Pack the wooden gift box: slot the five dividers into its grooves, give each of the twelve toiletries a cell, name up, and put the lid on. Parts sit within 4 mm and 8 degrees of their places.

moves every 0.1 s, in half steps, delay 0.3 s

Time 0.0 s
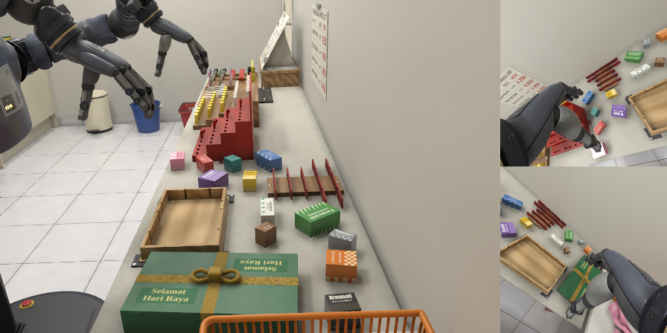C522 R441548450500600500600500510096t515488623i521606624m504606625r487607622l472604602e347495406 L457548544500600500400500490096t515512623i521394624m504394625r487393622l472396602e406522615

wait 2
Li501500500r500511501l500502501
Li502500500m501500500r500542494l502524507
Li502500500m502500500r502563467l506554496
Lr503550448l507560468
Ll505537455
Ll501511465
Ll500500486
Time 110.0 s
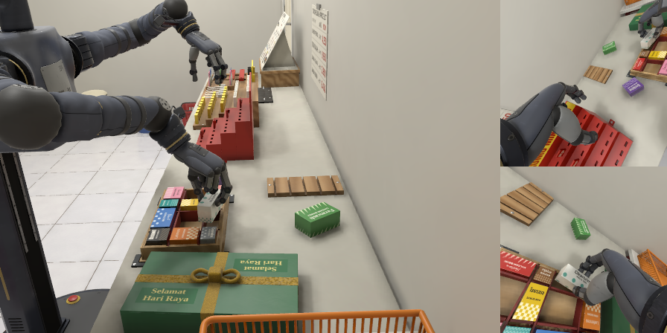C522 R477607476499600499598501481024t518526625i525565626m505565625r490543556l478542551e421538409 L469562584500600500414500550070t515496624i524410626m506410625r490460566l479460560e405534661

R499504498500466500500
R501502497499468498500
R502500499501480497500
Rt502544478
hold
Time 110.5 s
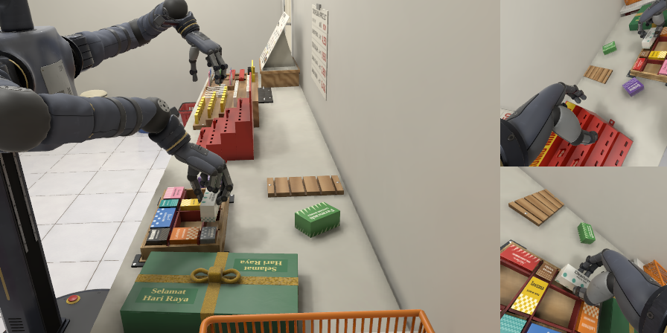C522 R477606476499600499600501498024t517526625i525565626m505565625r490543556l478542551e417538406 L469561584500600500414500550070t515496624i524410626m506410625r490460566l479460560e405534661

R500500500500500500500
hold
R498508501500506500500
R499514503500512500500
R499516503500510500500
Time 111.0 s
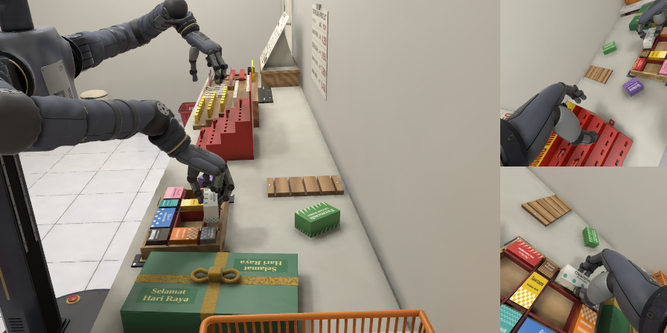C522 R478606476500600500600500507025t516526624i525565626m505566626r490543556l478542551e415538405 L469562584500600500414500550070t515496624i524410626m506410625r490460566l479460560e405534661

R498514501
R499514498
R499518498
R500526500e506506504
R500534500e505508502
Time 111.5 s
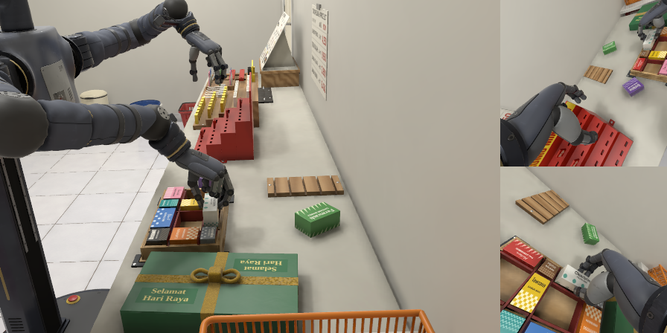C522 R477609476500600500600500501025t516526624i525565626m505566626r490543556l478542551e417540406 L470562584500600500414500550070t515496624i524410626m506410625r490460566l479460560e405534661

R500526500e503510501
R500514500e503506503
R500506500
hold
hold
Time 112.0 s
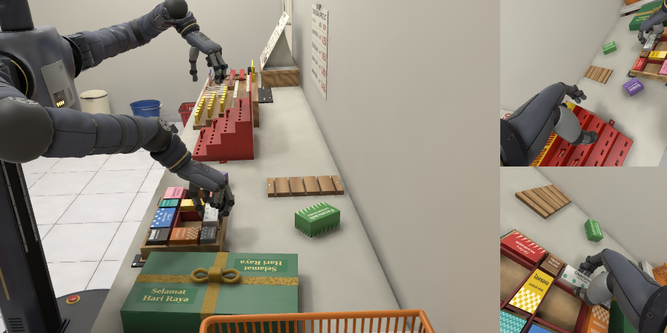C522 R477616476500600500600500501025t516526624i525565626m505565625r490543556l478542551e418542406 L470562584500600500414500550070t515496624i524410626m506410625r490460566l479460560e405534661

R500500500t501535487i496482494m500483493 L503518469
Rt500513497i499494498m500494498 L507536438
R502498499t500499500i500501500m500501500 L508548416
R504492499500498500500t500498500i501502500m500502500 L507550410
R520472501500494500500t500498500i500503500m500503500 L506552406
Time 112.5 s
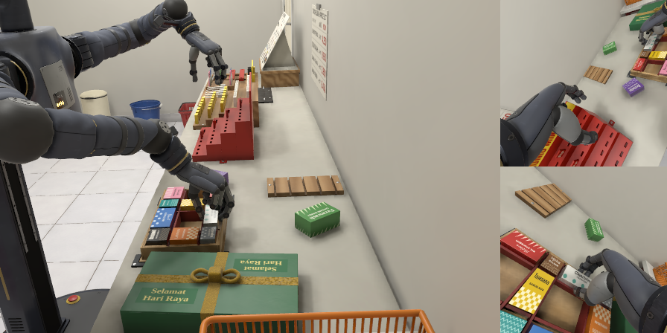C522 R477617476500600500600500501025t516526624i525565626m505565625r490543556l478542551e418542407 L470562584500600500413500550070t515496624i524410626m506410625r490460566l479460560e407534660

R541454502500488500500t500497500i500504500m500504500 L506554406e575508443
R574462505500480500500t500492499i500511500m500511500r500500503l501498502 L507558408
R600482506500474500500t500486499i499517500m500518500r500499504l500499503e533480526 L508560412
R610496504500470500500t500480499i499522499m501523499r500498507l500499504e544482539 L508572423
R612498503500470500500t500477499i499524499m501525499l500499503 L506582436
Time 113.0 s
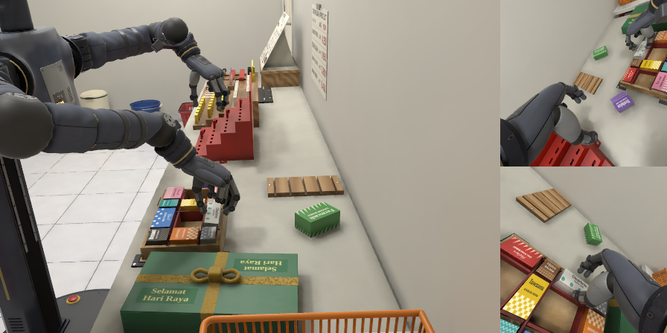C522 R481612476500600499600500505035t515519625i525569626m505569626r490543556l478542551e419540407 L471577558499600500414499550070t515496624i524410626m506410625r490460566l479460560e427537647

R611498506502470499500t500483499i499518499m501518499r500500503l501498504 L503594456
R611498506501468497500r500500502 L501598474
R611502506501470497500i500503500m500503500r500500502l501499503 L500590489
R606504506499472498500 L499574498e496538495
R589516504499476498500r500499501 L499544503
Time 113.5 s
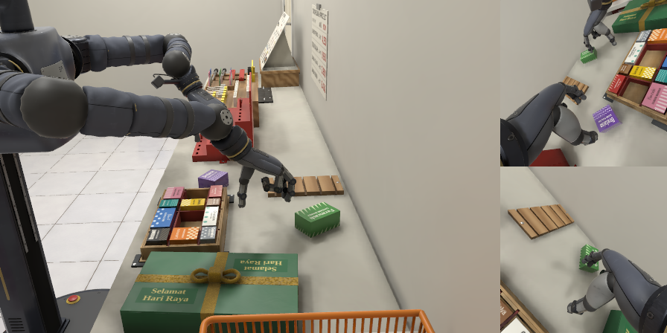C522 R507609477499600499596501529089t515495624i524598625m506599625r490541563l478540556e430537418 L473594539499600500414499550070t515496624i524410626m506410625r490460566l479460560e440546631

R567526503500480500500
R537522501
L500500500
hold
R497500499
